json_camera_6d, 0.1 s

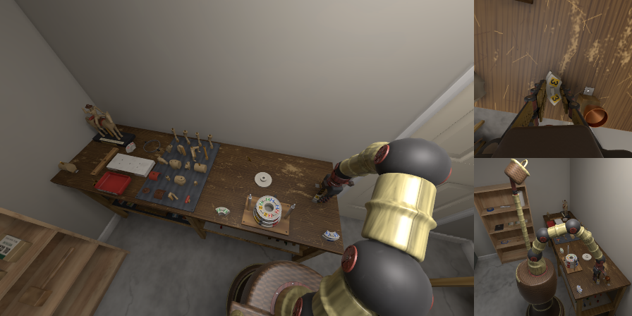R 480 222 966, 0 61 79, 0 -79 61, 30. Base. Head 16 52. Camera 1767, 0 -61 -79
{"arm": {"position": [0.480, 0.222, 0.966], "rotation": [-1.000, 0.001, 0.003, 0.001, -0.791, 0.612], "gripper": 0.030}, "base": [0.000, 0.000, 0.000], "head": [0.272, 0.909]}

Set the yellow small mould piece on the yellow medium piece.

{"arm": {"position": [0.479, 0.220, 0.963], "rotation": [-1.000, 0.001, 0.003, 0.002, -0.792, 0.611], "gripper": 0.018}, "base": [0.000, 0.000, 0.000], "head": [0.272, 0.909]}
